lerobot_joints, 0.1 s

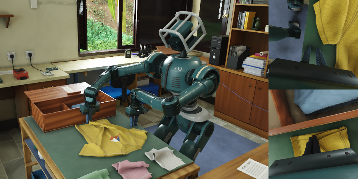R joints 80 25 -90 64 74 -92 -50, 572 -217 43, -1 -24 -97, -100 1 1, 3. L joints 76 9 -95 103 74 -81 4, 340 -64 25, 0 -10 -100, 100 -1 0, 19. Torso joints 347. Base. Camera 1235 1148 764, -56 -76 -32, -81 58 3
{"right_j1.pos": 80.4, "right_j2.pos": 24.9, "right_j3.pos": -90.1, "right_j4.pos": 64.3, "right_j5.pos": 73.9, "right_j6.pos": -92.2, "right_j7.pos": -49.6, "right_grip.pos": 2, "left_j1.pos": 75.9, "left_j2.pos": 8.5, "left_j3.pos": -94.9, "left_j4.pos": 102.6, "left_j5.pos": 74.4, "left_j6.pos": -80.9, "left_j7.pos": 4.4, "left_grip.pos": 17, "t1.pos": 347.3, "forward.pos": 0.0, "left.pos": 0.0, "turn_left.pos": 0.0}

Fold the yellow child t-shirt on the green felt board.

{"right_j1.pos": 80.6, "right_j2.pos": 24.2, "right_j3.pos": -89.9, "right_j4.pos": 62.5, "right_j5.pos": 73.1, "right_j6.pos": -90.8, "right_j7.pos": -50.3, "right_grip.pos": 0, "left_j1.pos": 74.9, "left_j2.pos": 8.6, "left_j3.pos": -95.7, "left_j4.pos": 101.8, "left_j5.pos": 73.4, "left_j6.pos": -79.7, "left_j7.pos": 4.0, "left_grip.pos": 17, "t1.pos": 346.6, "forward.pos": -0.1, "left.pos": 0.0, "turn_left.pos": 0.0}
